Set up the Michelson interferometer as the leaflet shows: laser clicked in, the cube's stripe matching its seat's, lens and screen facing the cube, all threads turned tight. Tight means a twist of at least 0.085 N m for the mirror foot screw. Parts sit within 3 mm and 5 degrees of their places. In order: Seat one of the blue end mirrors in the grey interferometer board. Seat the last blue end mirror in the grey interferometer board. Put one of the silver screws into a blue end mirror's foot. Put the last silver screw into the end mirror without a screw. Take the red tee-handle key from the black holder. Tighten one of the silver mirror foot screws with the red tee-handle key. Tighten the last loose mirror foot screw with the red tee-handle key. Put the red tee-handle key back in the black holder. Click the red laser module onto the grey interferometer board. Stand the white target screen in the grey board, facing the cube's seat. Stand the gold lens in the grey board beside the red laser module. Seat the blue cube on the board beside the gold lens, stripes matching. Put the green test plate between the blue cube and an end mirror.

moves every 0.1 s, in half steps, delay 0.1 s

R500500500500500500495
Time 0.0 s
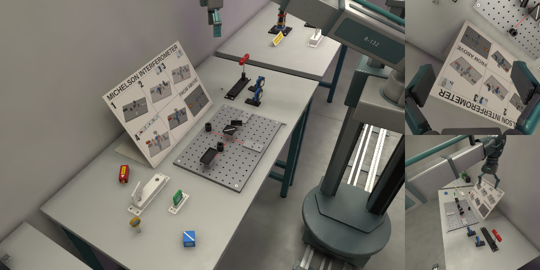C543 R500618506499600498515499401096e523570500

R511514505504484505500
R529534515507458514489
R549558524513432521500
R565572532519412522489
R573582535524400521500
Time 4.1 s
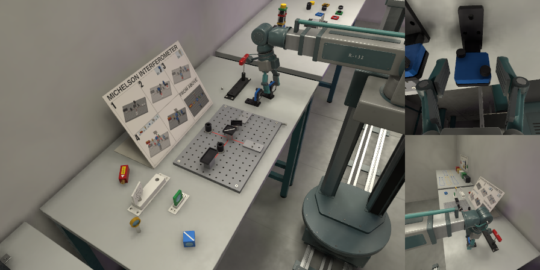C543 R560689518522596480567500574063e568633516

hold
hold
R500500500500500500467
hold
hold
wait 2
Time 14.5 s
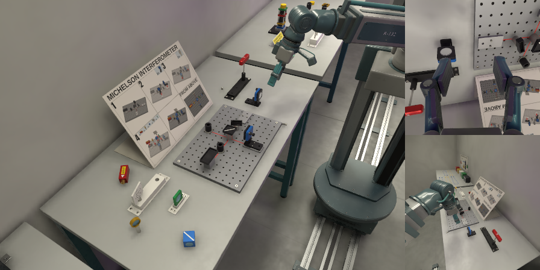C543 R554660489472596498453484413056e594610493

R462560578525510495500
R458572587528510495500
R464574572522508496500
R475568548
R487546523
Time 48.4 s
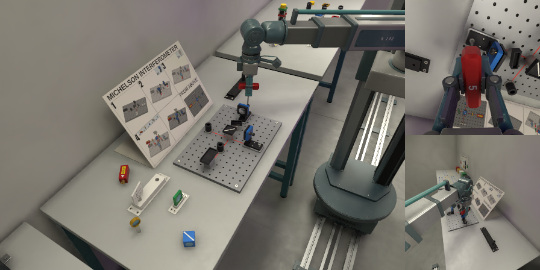C543 R531669485500600500486500401015e555615488

R500508500499634497500
R500508500499648497500
R500508500499652497500
R501508498501654498500
R501508498501654498500
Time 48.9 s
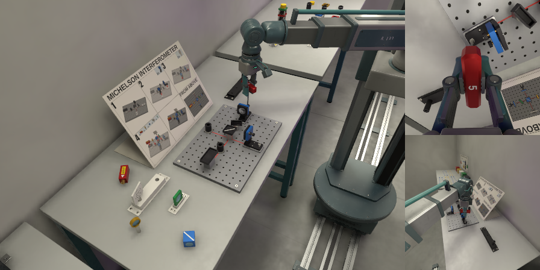C543 R530669485499600500411499455015e555615488

R501508498500654500500
R500508500498654499500
R500508500498654499500
R500508500498654499500
R500508500498654499500
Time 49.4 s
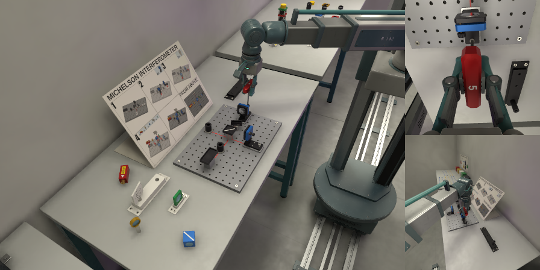C543 R530669485499600500421499561015e556615488

R500508500498654499500
R500508500498654499500
R500508500498654499500
R501508498498654499500
R501508498498654499500
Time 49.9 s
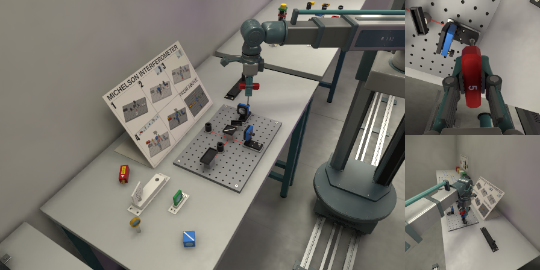C543 R530669485499600501521499598015e555615488

R501508498498652499500
R500508500498652499500
R500508500498654499500
R500508500498654499500
R500508500500654500500
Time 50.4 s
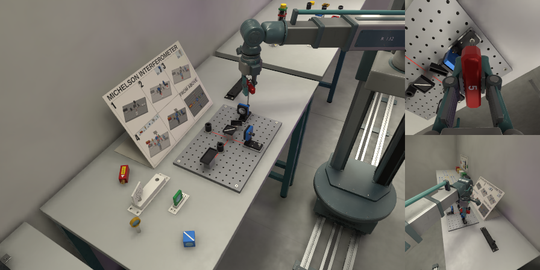C543 R531669485500600500599500513015e555615488

R501508498500654500500
R501508498500654500500
R500508500500654500500
R500508500500646500500
R500508500500604500500
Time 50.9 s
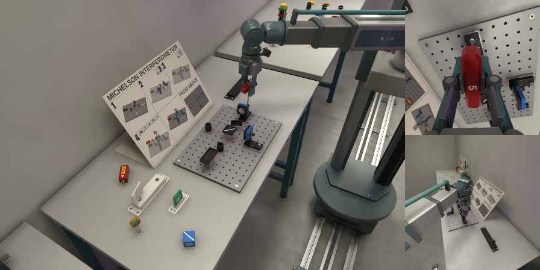C543 R531669485500600500556500417015e555615488

R500508500500556500500
hold
hold
hold
R500500500
R500494500
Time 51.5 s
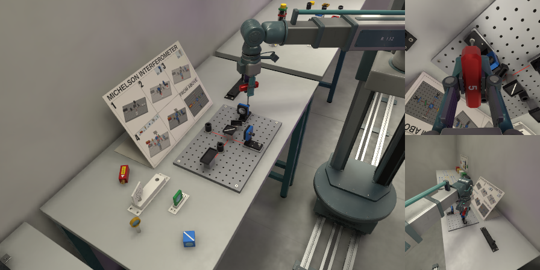C543 R531669485500600500534500406015e555615488

R500490500500494500500
R500490500500482500500
R500496500500440500500
R500502500500398500500
R500502500500366500500
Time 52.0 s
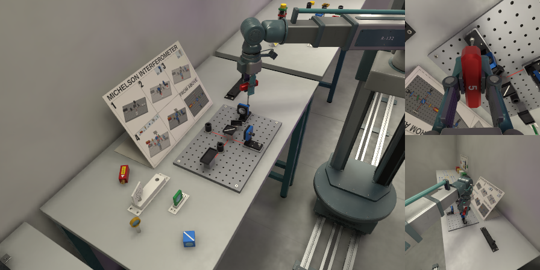C543 R531668485500600500559500419015e555614488

R500500500500354500500
R500500500500350500500
R499500502500350500500
R500500500500350500500
R498500499500350500500
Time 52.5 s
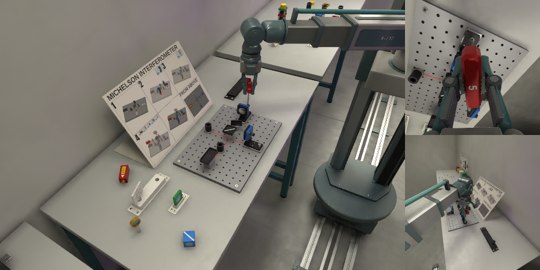C543 R531668485500600500599500515015e555614488

R498500499500350500500
R498500499500348500500
R500500500500348500500
R500500500500348500500
R500500500502350501500
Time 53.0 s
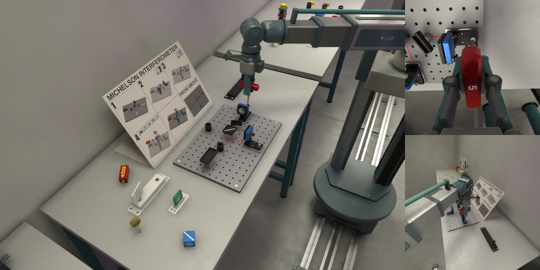C543 R530668485500600500541500591015e555614488

R500500500502350501500
R501500498500350500500
R501500498500350500500
R500500500500348500500
R502500501500348500500
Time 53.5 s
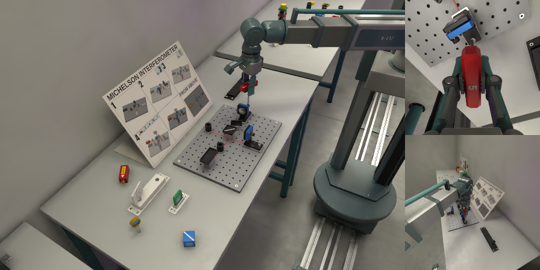C543 R531668485500600500437500577015e555614488

R502500501500348500500
R500500500500350500500
R500500500500350500500
R500500500500350500500
R500500500500350500500
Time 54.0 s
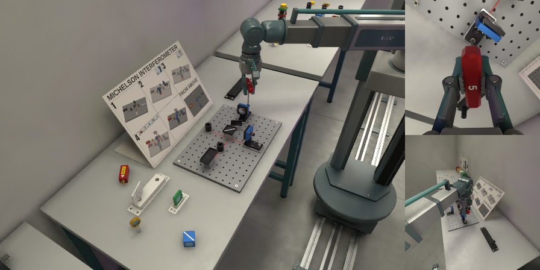C543 R531668485500600500403500477015e555614488

R500500500500348500500
R500500500500348500500
R500500500500356500500
R500498500499398502500
hold
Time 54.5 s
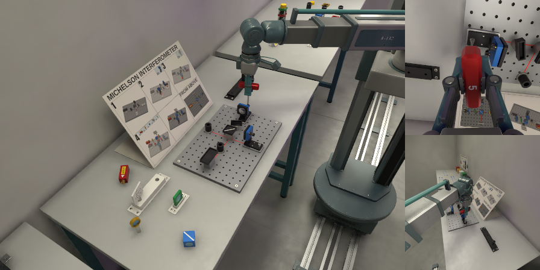C543 R531668485500600500475500403015e555614488

R500500500500482500500
hold
R500500500
hold
R502500501
R502502501
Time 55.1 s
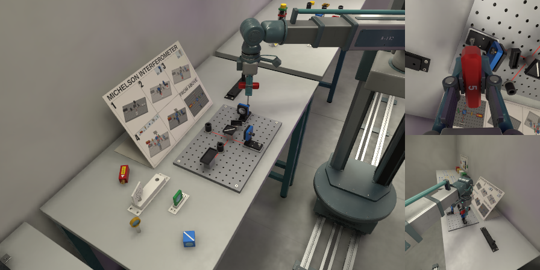C543 R531668485500600500489500401015e555614488

R502508501
R502512501
R500512500500526500500
R500510500500574500500
R500510500500618500500
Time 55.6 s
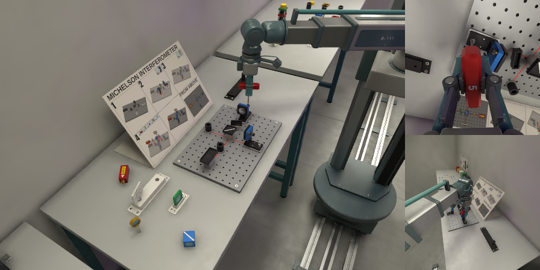C543 R531669485500600500482500402015e555615488

R500510500500644500500
R498512499500652500500
R498512499500654500500
R497512501500654500500
R498512499500654500500
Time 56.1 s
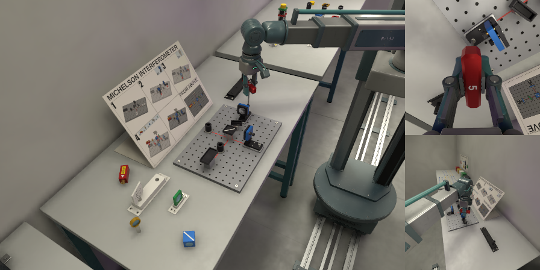C543 R531669485499600500403499476015e556615488

R498512499500654500500
R498512499498654499500
R498512499498654499500
R499512502498654499500
R498512499500654500500
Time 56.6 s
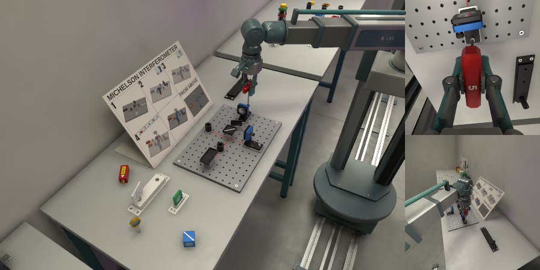C543 R531669485499600500428499570015e556615488

R502504501501652498500
R500504500499652497500
R502504501498652499500
R502504501498654499500
R502504501500654500500
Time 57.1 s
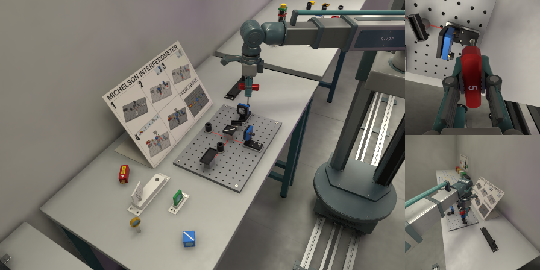C543 R531670485499600500542500591015e556615488

R500504500498654499500
R500504500499652497500
R500504500499652497500
R502504501500652500500
R503504499500654500500
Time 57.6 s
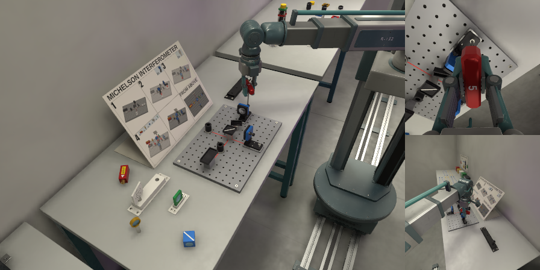C543 R530670486500600500600500502015e555615488

R503504499500654500500
R500504500501654498500
R500504500501652498500
R500504500501626498500
R502504501500578500500
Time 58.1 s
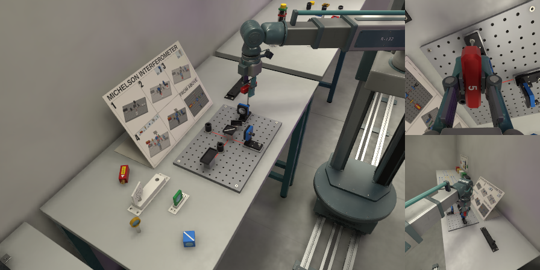C543 R531670485500600500547500412015e555616488

hold
hold
R500504500501502498500
hold
hold
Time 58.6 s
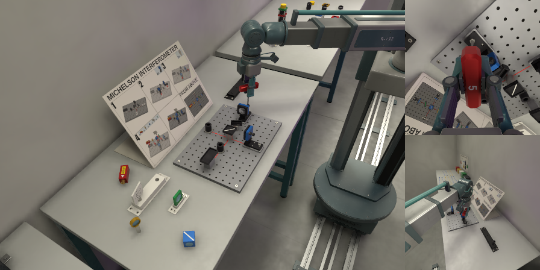C543 R531670485500600500534500406015e555616488

R502496501
R502490501
R502486501500494500500
R502488501500480500500
R500494500500440500500
R498500499501398498500
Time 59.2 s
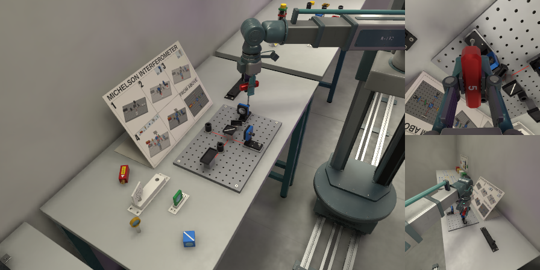C543 R531668486500600500537500407015e556614489

R498502499500366500500
R500502500500354500500
R500500500500350500500
R500500500500350500500
R498500499500350500500
